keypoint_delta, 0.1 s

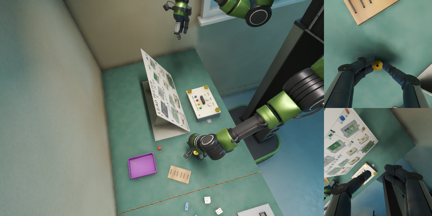R 39 579 770, 0 100 0, 42 0 91, 29, tips 0 -24 145, 12 23 146, -12 23 147. L 85 902 290, 0 100 0, -64 1 77, 17, tips 0 18 146, 12 -16 147, -12 -16 146. Base. Camera 926, -8 85 52, 100 9 0

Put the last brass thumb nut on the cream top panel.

R500500500502500504499500496t500500500i500500501m500500500 L502453510509500489491500512t500496498i500504499m500503499 B500500500
